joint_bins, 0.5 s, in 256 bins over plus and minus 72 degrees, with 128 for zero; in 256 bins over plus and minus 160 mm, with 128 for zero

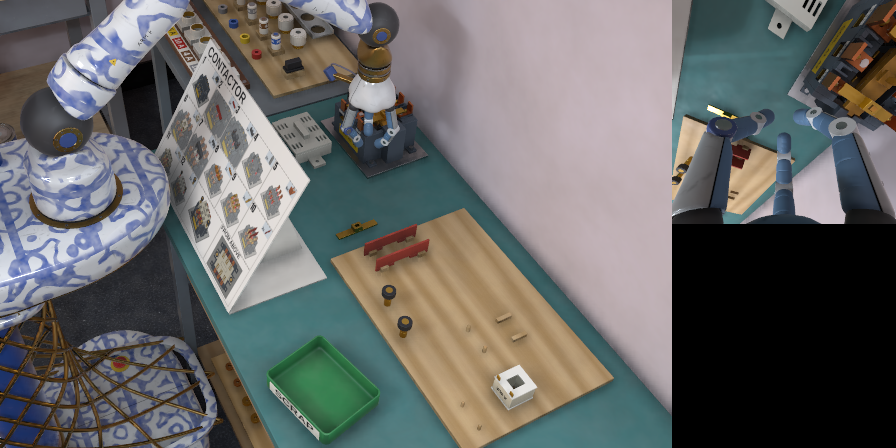R joints -4 44 -20 79 15 59 -20, 606 -82 970, 1 -1 -100, 100 3 1, 27, tips 0 -21 147, 18 10 147, -18 11 147. Torso joints 576. Base. Camera -54 -1100 2006, 35 59 -73, 88 -47 4

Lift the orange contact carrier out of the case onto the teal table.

119 147 130 85 127 151 149 48 128 128 128 128 128 128 128 128 128 128 128 128 128
